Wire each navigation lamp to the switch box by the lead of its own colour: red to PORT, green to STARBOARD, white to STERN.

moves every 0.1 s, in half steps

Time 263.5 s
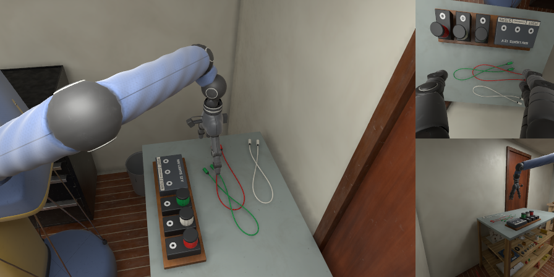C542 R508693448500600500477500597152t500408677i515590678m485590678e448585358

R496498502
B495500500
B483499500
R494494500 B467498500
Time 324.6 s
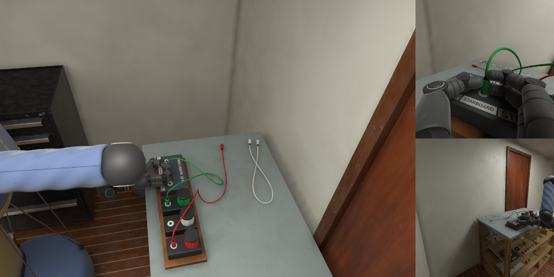C542 R466746476587501549549493413006t500486657i515513659m485516659e447651390

R498504500
R498508500
R498512500
R498514500
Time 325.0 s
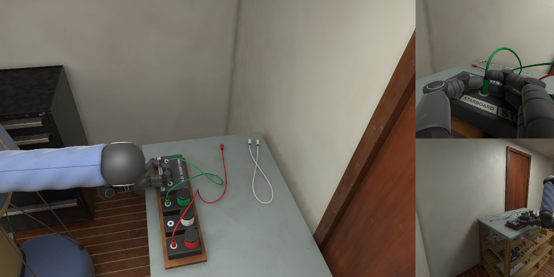C542 R466747476587501549549493413006t500486657i515513659m485516659e447651391

R498516500
R498518500
hold
R498512500
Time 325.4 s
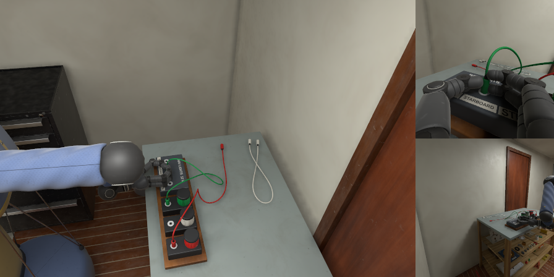C542 R466747476587501549549493413006t500486657i515513659m485516659e447651392

R498504502
R498500502
hold
hold
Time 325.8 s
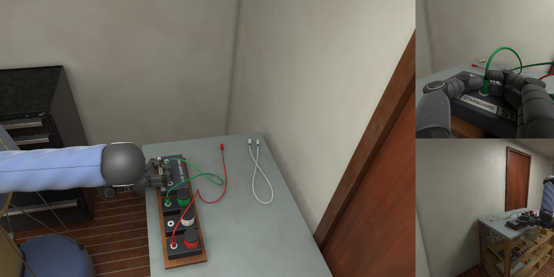C542 R466747476587501549549493413006t500486657i515513659m485516659e447651391

Rt500517489i500484491m500486493
Rt500507495i500493496m500493497
Rt500496500i500504500m500502500
Rt500492501i500508500m500505501
Rt500491501i500509500m500505501
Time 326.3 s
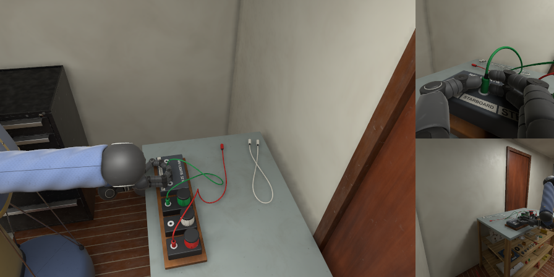C542 R466747476587501549549492413015t500481658i515518659m485519659e447651391

Rm500504501
Rt500498501i500502501m500503501
hold
R488496497t500499500i500501500m500504500
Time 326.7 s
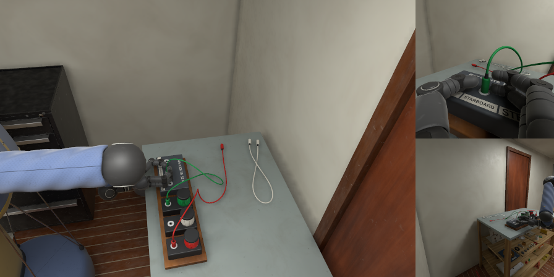C542 R466747476587501549549492413023t500477659i515522660m485522660e447651391

R473492488502500502500t500499500i500501500m500503501
R456488479m500501500
R442484470504500502500m500499500
R433478464504500502500t500492500i500508500m500507500e498520438
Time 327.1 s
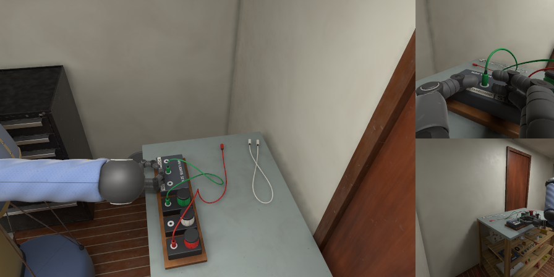C542 R458745471587502549549495413025t500476659i515522660m485524660e447655380

R429466463506500502500t500491500i500509500e494512438
R438456470506500502500e494500444
R454450479506498502500e493486456
R471452488504498502500
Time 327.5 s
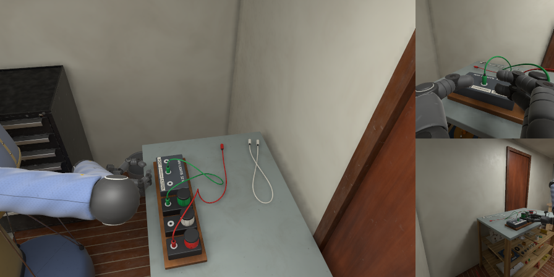C542 R445736464587502549549499413042t500467659i515531660m485531661e446656367

R484462495
R492476501
R496488502
hold
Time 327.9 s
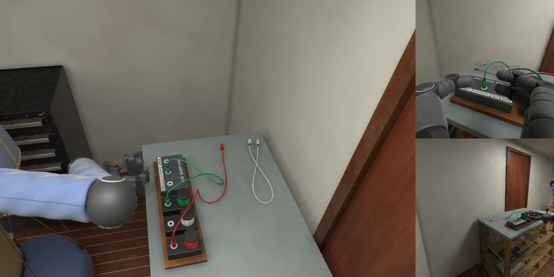C542 R444732463587502549549500413042t500467659i515531660m485531661e445654363

hold
hold
R496496500
R496490500e500486504
R498480502e500476506
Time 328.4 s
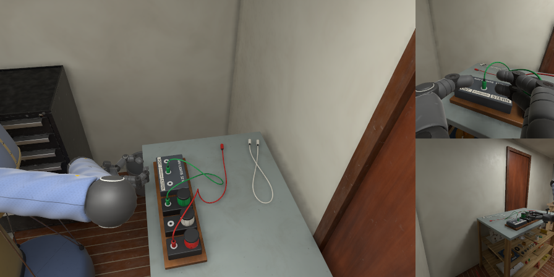C542 R444731463587501549549500413042t500467659i515531660m485531661e445653363

R498468502e500466506
R496460502e500458504
R496452502e500452500
R496444502e498448496
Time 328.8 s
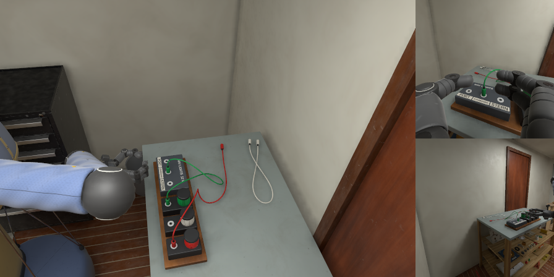C542 R444722463587501549549500413042t500467659i515531660m485531661e445645363

R498444500e498446498
R498450502e500448502
R496456502e500454504
R496456502e500456504
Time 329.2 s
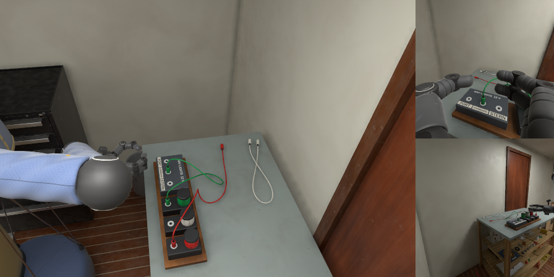C542 R444712463587502549549500413042t500467659i515531660m485531661e445635363

R498454502e500452504
R498454502e500452504
R496454502e500452504
R496452502e500450502
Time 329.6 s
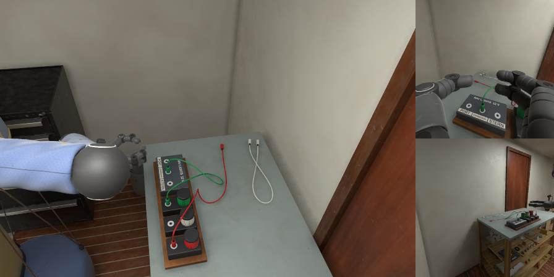C542 R444703463587501549549500413042t500467659i515531660m485531661e445626363

R496456502e500454502
R496458502e500456502
R496460502e500458504
R496460502e500458504
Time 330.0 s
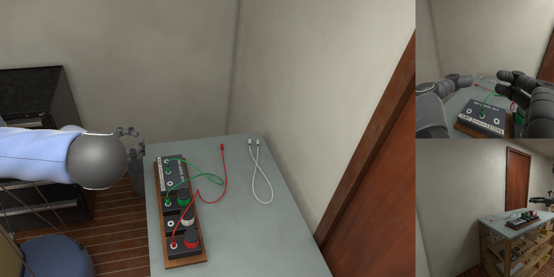C542 R444695463587502549549500413042t500467659i515531660m485531661e445617363

R498458502e500458504
R498454502e500454502
R496452502e500450504
R494454502e500450504
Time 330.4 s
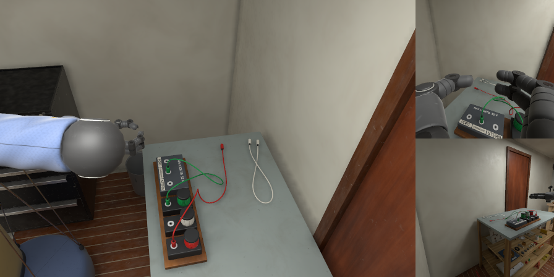C542 R444684463587501549549500413042t500467659i515531660m485531661e445608362

R496458502e500456504
R498456502e500454504
R496456502e500452506
R496462502e501456508
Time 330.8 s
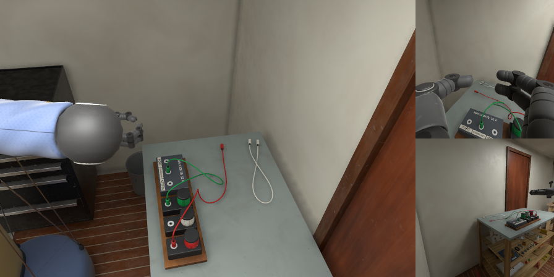C542 R444676463587501549549500413042t500467659i515531660m485531661e445599363

R496474502e503466508
R496482502e500478506
hold
hold
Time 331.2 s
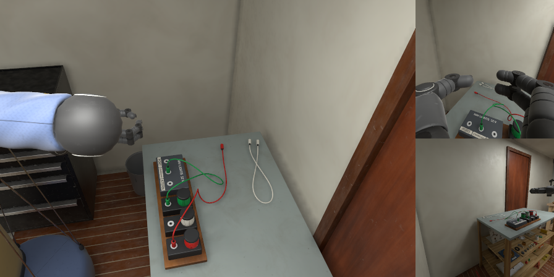C542 R444673463587501549549500413042t500467659i515531660m485531661e445595364

hold
hold
hold
B500500501
B501500507
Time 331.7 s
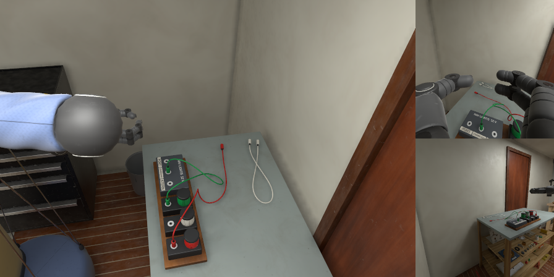C542 R444673464587501549549500413042t500467659i515531660m485531661e445595364

B502500517
B502500529
R498498504 B503500539
B505501549
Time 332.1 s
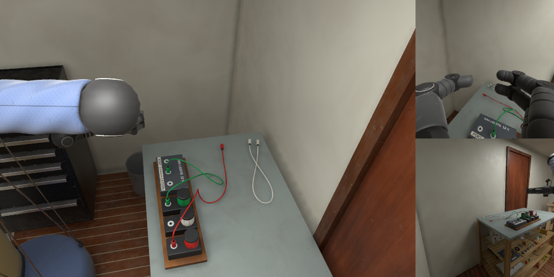C542 R443673480582501557558500418042t500467659i515531660m485531661e452595378

B506501558
B506500565
B507500571
B508501577
